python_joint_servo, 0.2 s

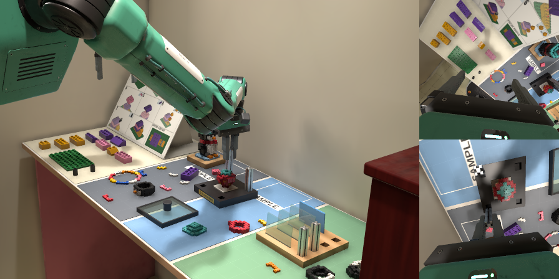R joints 48 10 -45 51 -142 85 -42, 715 -161 100, 0 0 -100, -93 38 0, 15. L joints 72 39 -79 85 76 -88 62, 659 242 290, 0 0 -100, 29 -96 1, 110. Torso joints 813. Base. Camera -616 -992 709, 78 53 -34, 57 -82 2
right.servo_j([0.838, 0.183, -0.792, 0.887, -2.475, 1.489, -0.741])
right.gripper.move(0.015)
left.servo_j([1.257, 0.688, -1.373, 1.492, 1.327, -1.538, 1.082])
left.gripper.move(0.110)
torso.move(0.813)
base.move(0.000, 0.000, 0.000)

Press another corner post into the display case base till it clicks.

right.servo_j([0.834, 0.184, -0.795, 0.869, -2.474, 1.470, -0.751])
right.gripper.move(0.000)
